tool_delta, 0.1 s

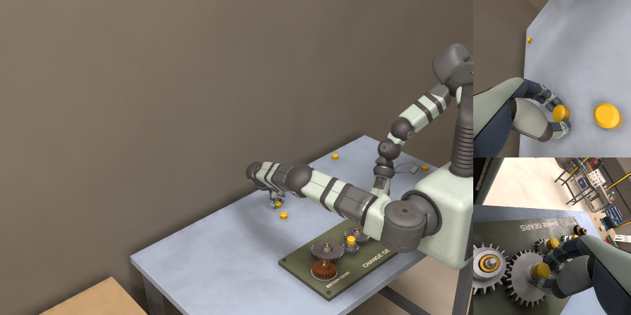R 380 1141 1497, 0 100 -1, -48 -1 -88, 21, tips 12 21 104, 19 56 105, 5 54 106, -9 37 46. L 65 1193 1651, 1 100 0, -55 1 -84, 25, tips 13 -19 104, 20 -57 105, 5 -57 106, -8 -34 55. Base. Camera 1209, -3 52 85, 100 6 0

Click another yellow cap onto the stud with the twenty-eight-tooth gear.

R502487483500500500509t500495499i500507499m500508499r500500502 L500500501500500500493t500496500i500505500m500505500r500500499 B500500500
